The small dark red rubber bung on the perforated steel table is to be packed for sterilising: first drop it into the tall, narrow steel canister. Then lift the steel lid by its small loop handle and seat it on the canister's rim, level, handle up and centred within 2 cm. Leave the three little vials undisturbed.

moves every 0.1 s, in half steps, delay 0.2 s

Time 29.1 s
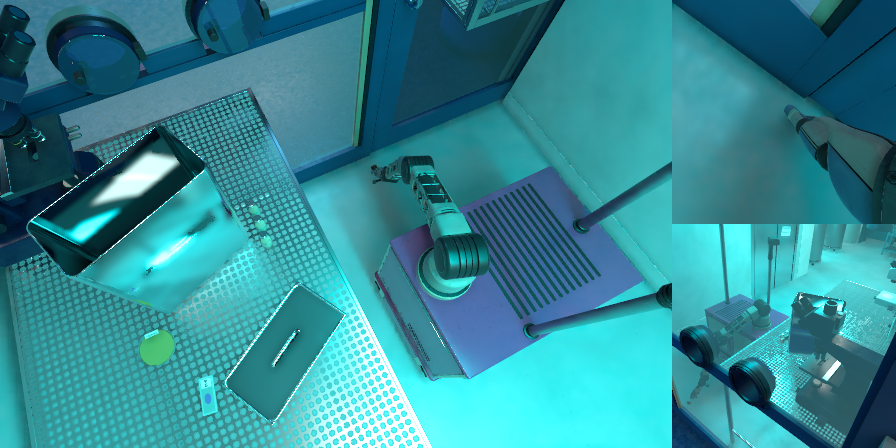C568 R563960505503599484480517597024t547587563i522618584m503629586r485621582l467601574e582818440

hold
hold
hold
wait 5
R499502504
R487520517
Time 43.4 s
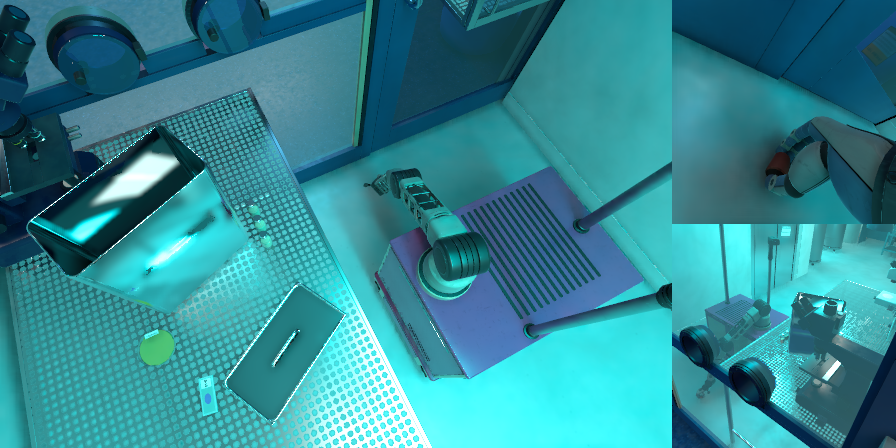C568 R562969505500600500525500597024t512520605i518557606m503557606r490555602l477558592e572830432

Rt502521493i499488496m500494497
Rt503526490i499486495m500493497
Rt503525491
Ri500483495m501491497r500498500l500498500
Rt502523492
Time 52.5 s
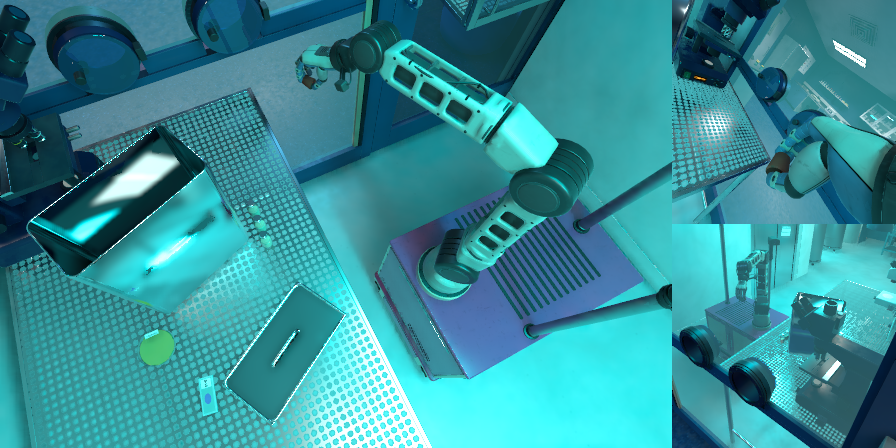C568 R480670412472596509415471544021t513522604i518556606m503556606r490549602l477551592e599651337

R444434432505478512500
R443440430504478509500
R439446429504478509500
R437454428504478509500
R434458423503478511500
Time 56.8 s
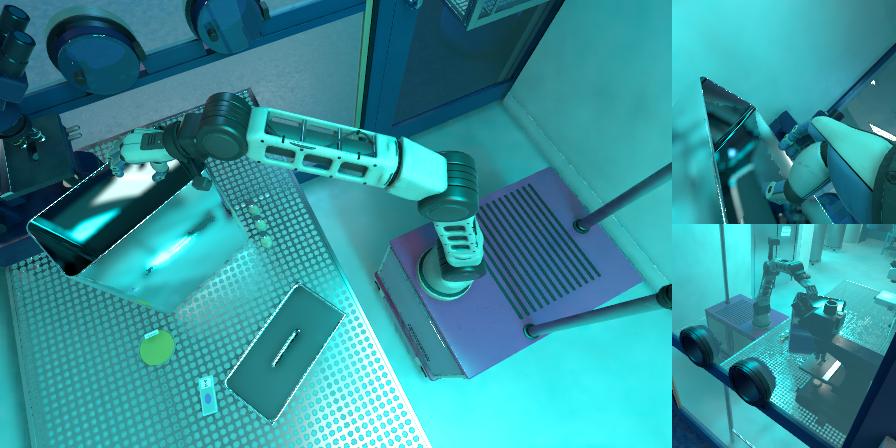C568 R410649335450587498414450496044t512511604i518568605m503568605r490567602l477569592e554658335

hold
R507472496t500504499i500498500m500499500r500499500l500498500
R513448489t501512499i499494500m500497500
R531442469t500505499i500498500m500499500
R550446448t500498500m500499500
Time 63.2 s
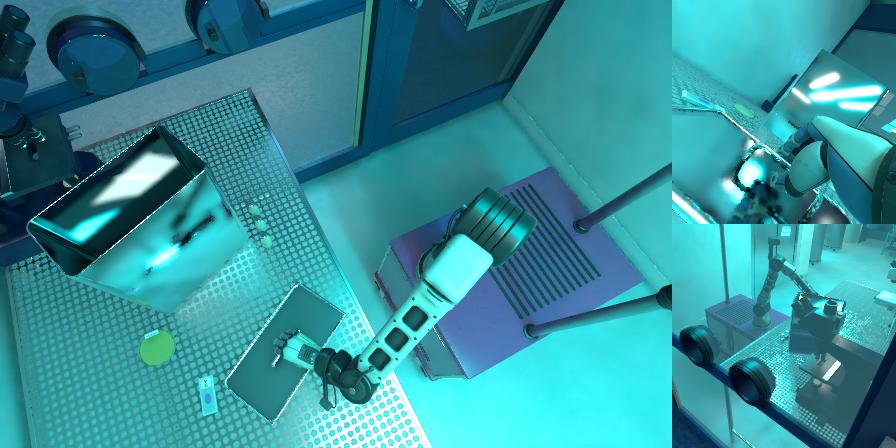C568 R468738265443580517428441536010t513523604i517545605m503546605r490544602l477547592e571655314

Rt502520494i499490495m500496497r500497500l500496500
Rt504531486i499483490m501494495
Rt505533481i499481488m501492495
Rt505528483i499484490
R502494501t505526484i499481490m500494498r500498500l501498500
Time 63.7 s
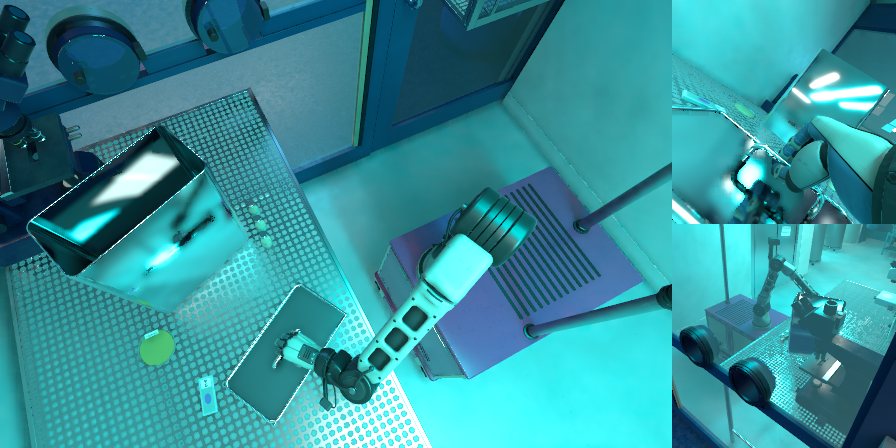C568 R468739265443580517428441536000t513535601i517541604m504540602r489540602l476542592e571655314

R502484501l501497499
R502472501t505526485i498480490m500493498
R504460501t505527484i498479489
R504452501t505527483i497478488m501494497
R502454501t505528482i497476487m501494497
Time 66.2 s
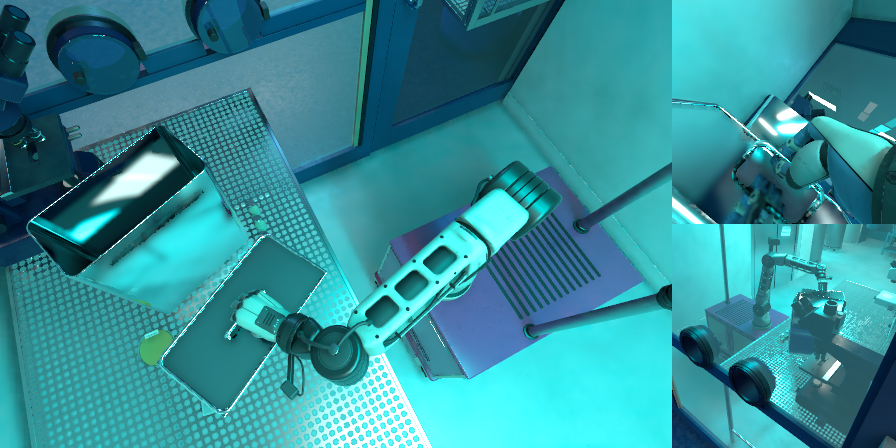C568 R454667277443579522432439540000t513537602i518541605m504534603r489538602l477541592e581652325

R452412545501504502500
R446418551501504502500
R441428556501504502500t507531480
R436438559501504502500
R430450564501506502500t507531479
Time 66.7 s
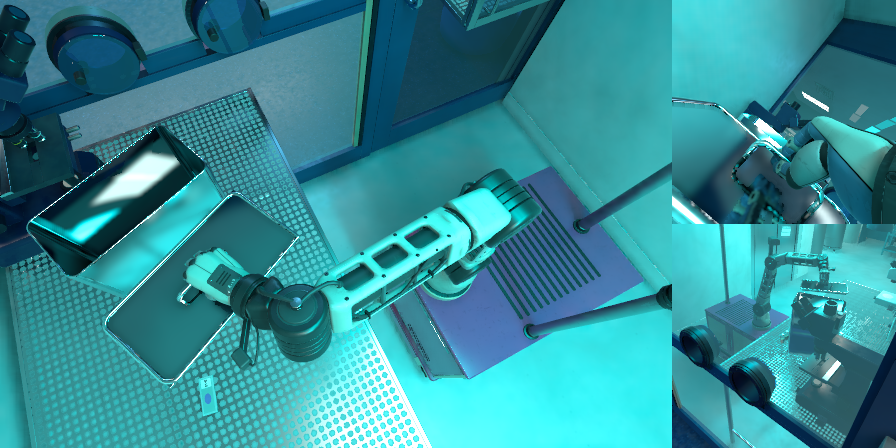C568 R441647288443578526434438543000t513537602i518541605m504534603r489538602l477541592e574653322

R427458569501506504500
R424466570503504505500i496474484
R424474570
R423484568501502502500
R427490567501504502500
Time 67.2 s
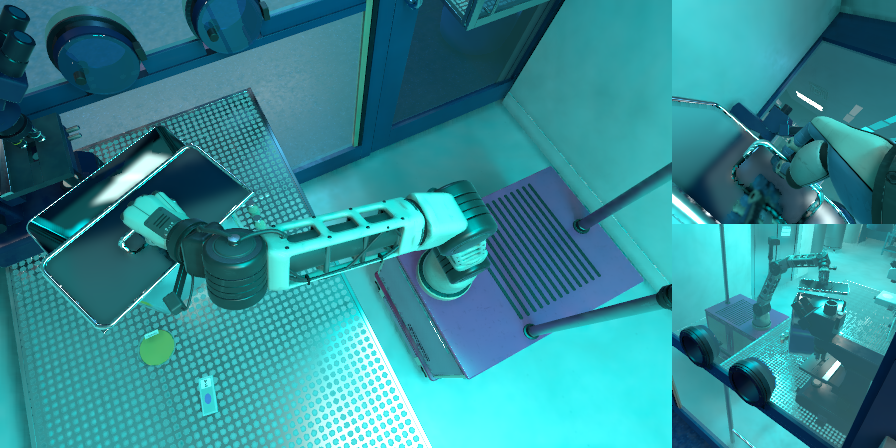C568 R418635309443577529437436544000t513538602i518541605m504534603r489538602l477541592e553660319

R438494557
R452496545
R466496532
R475498524
R488496513t505530481
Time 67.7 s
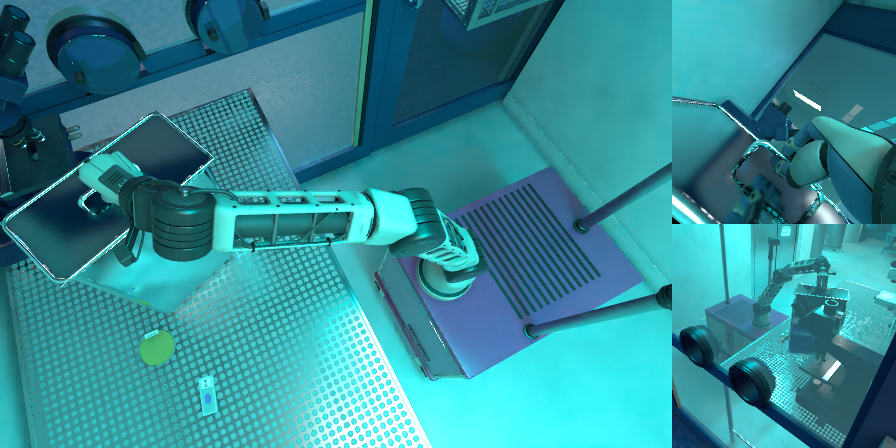C568 R403635322443576531439435545000t513538602i518541605m504534603r489538602l477541592e537667320

hold
R505496497
hold
R502498499
R497502503503506503500t506530480i496474483
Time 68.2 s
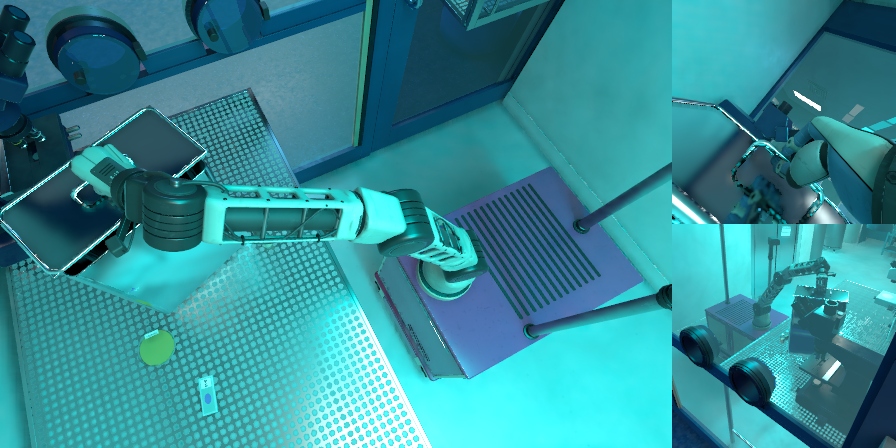C568 R400635325443576531439435545000t513537602i518541605m504534603r489538602l477541592e533670321

R494510507505510505500l500499500
R497514503
R503514503
R504516501
R504518499t507530480l501499499
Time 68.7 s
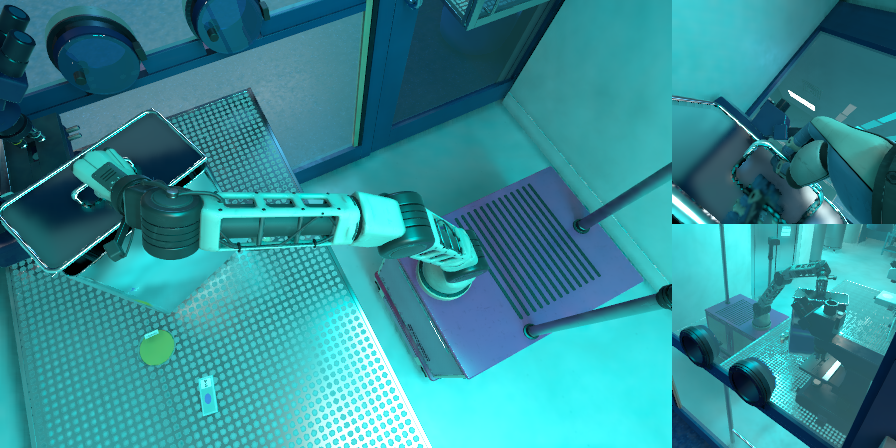C568 R399639326442574535442433546000t512538602i518540605m504534603r489538602l476541592e534669320

R504516499i496474484
R504514499
R505510497l501500500
R507502496l500501500
R507500498i496473482m501494496
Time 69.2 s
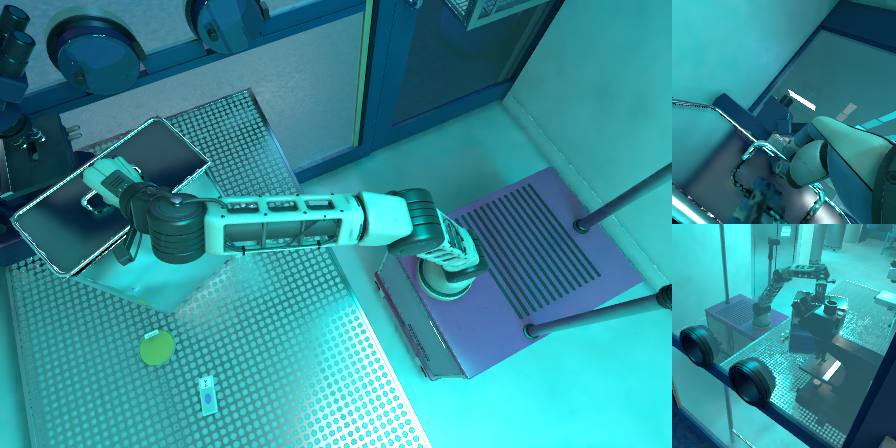C568 R399644326442574535442433546000t513537602i518541605m504534603r489538602l477541592e538667320

R507500498497500497500
R504502499493500494500
R501504502492500492500i496474483
R499504502492500492500t508530480
R499504502494500492500
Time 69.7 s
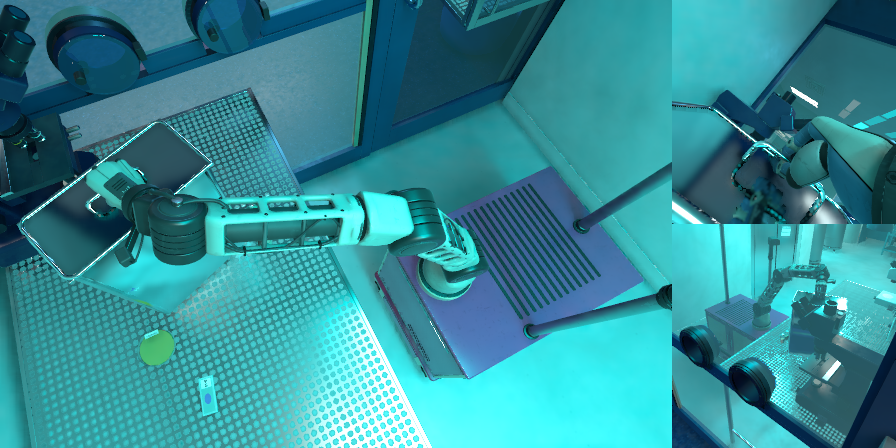C568 R399646325444576533441436549000t512538602i518540605m504534603r489538602l477542592e538667320

hold
R502500501499500498500
Ri496473482
Rt508529481
R502500501t506523487i497479488m501495497
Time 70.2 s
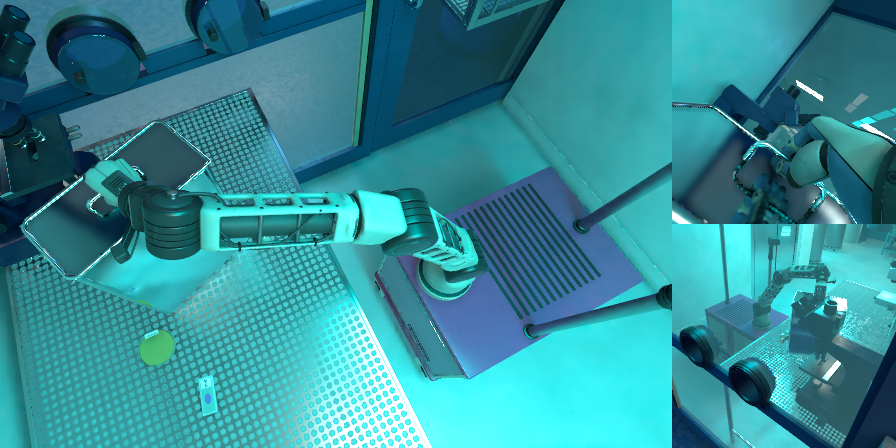C568 R399647326448580530438441551000t512538601i518540605m504534603r489538602l477542592e534669321

Rt502508497i499492497m500498499
Rt500499500i500501500m500501500r500501500l500501500
Rt500498500i500501500m500502500r500503500l500503500
Rt500497500i499502500m500504500r500504500l500504500
Rt499496500i500503499m500505500r500505500l500505500
Rt499486502i501517500m499520504r500514501l500512500
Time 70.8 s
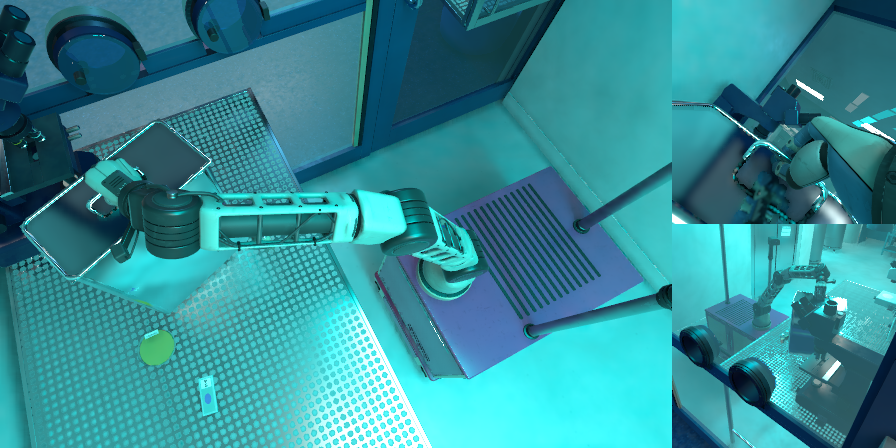C568 R398647326448580530438441551000t513536602i519543606m504536603r490540602l477544592e534669321

Rt499483502i501519498m499521503r500518501l500515500
Rt500486502i499515499r500514500
Rt500488502i498505500m501509500r500509500l500508500
Rt500488503m501504500
Rt499486503r500502500
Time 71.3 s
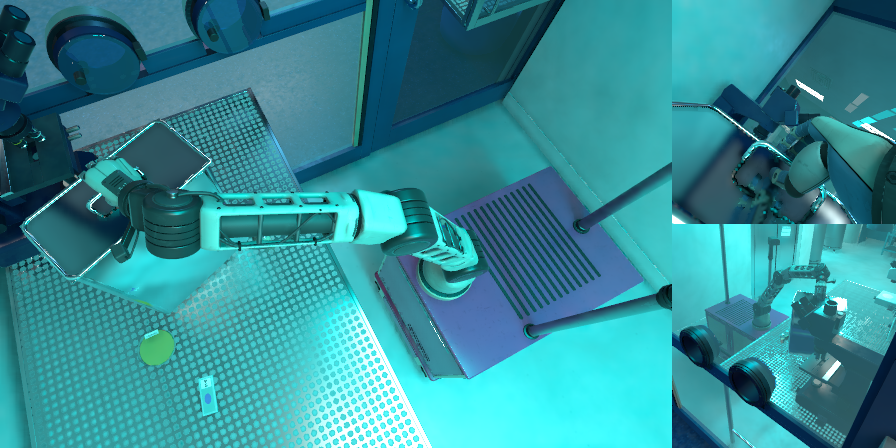C568 R399647326448580530438441551018t513528602i519560604m503557605r489558602l477560592e534669321

Rt499485503
Rt499483502
Rt499482502
Rt499480502
Rt499479502
R503502497t499474501i500504500m500504500r500504500l500504500
R510492493t499463499i500512500m500512500r500512500l500512500
R518480488t499453494i500520500m500518500r500518500l500516498
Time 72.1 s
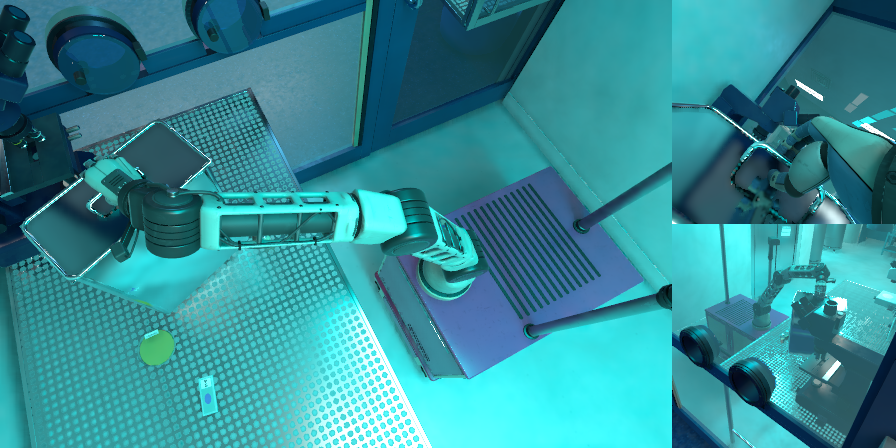C568 R399646326448580530438441551022t514525603i517559605m504560605r489560602l477562592e534669321

R527468485t499452490i500522500m500523501r500522501l500518495
R537462486t500458486i500517499m500520500r500517500l500513494
R553458490t501470485l500509496
R570450495t499498499i500505499r500506499
R575454500t498512506
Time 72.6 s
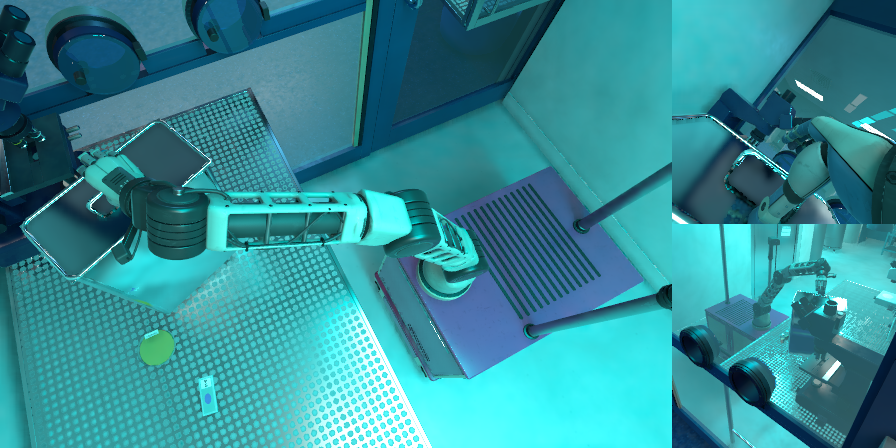C568 R405639323448580529437441551081t514474596i518585605m503586606r489586603l477584588e538667320

R565466504t498516508l499501499
R555472503
R544480500t500508503
R527488501
hold
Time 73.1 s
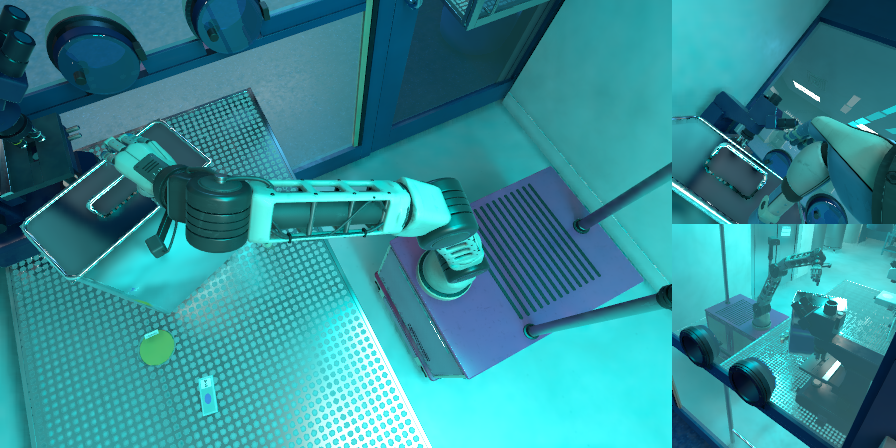C568 R422630323448580530438441551081t513487602i518588605m503589605r489590602l477586587e553659322

hold
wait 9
Rl500502499
hold
hold
hold
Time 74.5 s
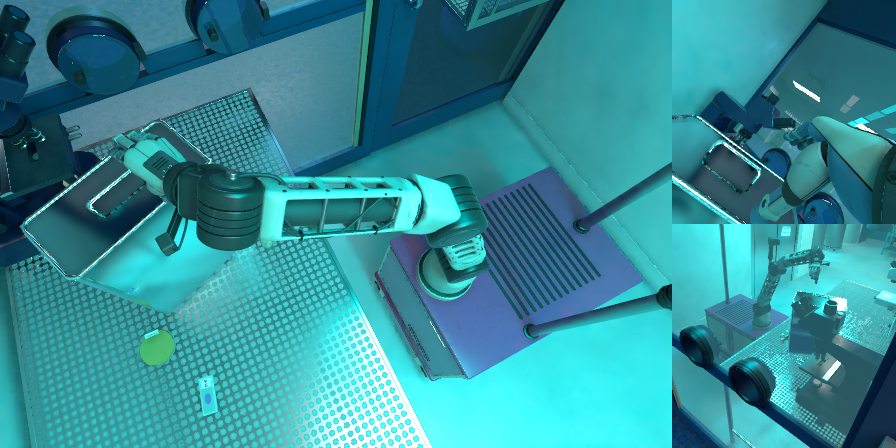C568 R424629323448580530438441551081t513490603i518588605m503589605r489590602l477586587e554659322

hold
hold
hold
hold
hold
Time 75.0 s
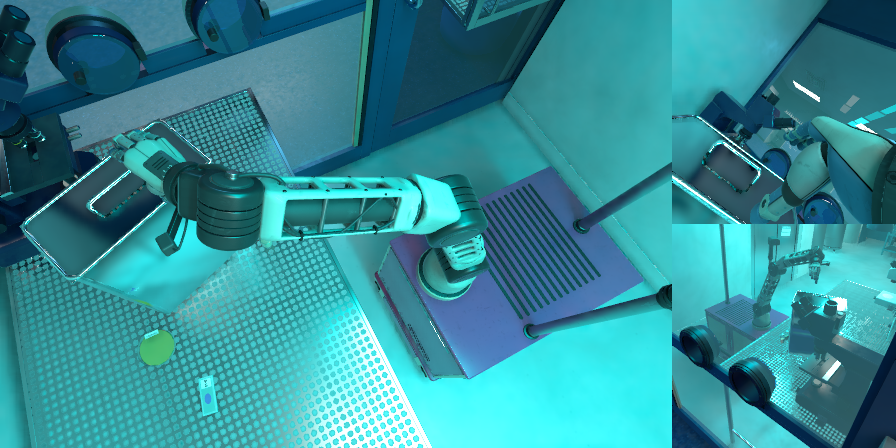C568 R424629323448580530438441551081t513490603i518588605m503589605r489590602l477588586e554659322

hold
hold
hold
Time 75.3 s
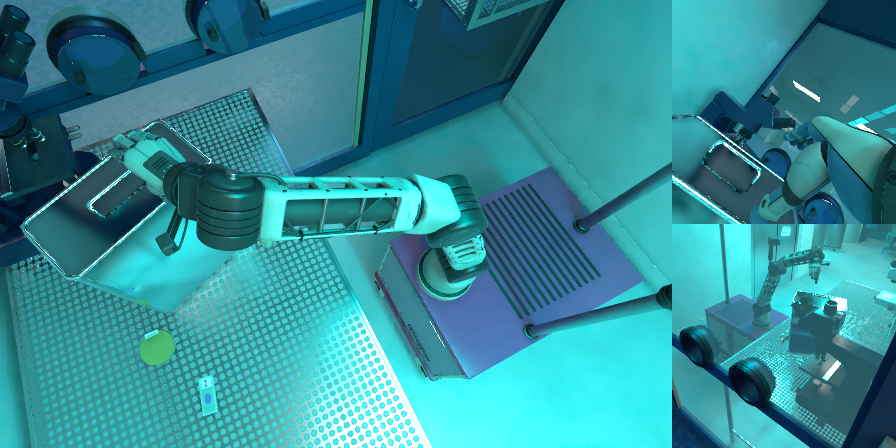C568 R424629323448580530438441551081t513490603i518588605m503589605r489590602l477588586e554659322

hold
hold
hold
hold
hold
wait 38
done
